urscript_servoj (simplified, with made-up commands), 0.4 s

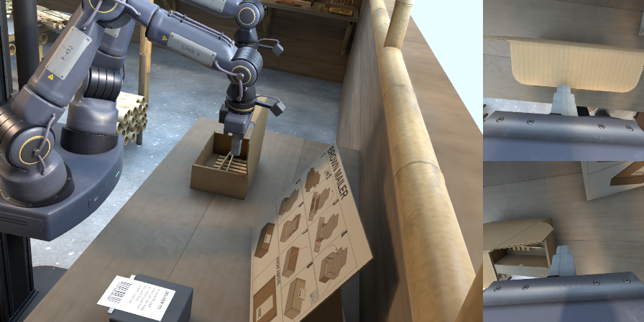R joints -57 50 -60 80 35 74 0, 505 -21 186, 1 21 -98, -6 -98 -21, 0. L joints -44 25 -45 85 -3 77 0, 470 201 243, 1 0 -100, -5 -100 0, 0. Torso joints 440. Base. Camera 605 -1067 691, -7 89 -45, 98 15 13
right: servoj([-0.9903, 0.8692, -1.0409, 1.3888, 0.6129, 1.2861, 0.0080])
right: rq_move(255)
left: servoj([-0.7719, 0.4350, -0.7859, 1.4790, -0.0509, 1.3479, -0.0054])
left: rq_move(255)
set_torso([0.440])
set_base([0.000, 0.000, 0.0000])

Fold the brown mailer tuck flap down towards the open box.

right: servoj([-0.9913, 0.8691, -1.0410, 1.3910, 0.6130, 1.2841, 0.0076])
left: servoj([-0.7230, 0.5116, -0.7881, 1.5378, 0.0017, 1.2189, -0.0457])
set_base([0.000, 0.000, 0.0003])
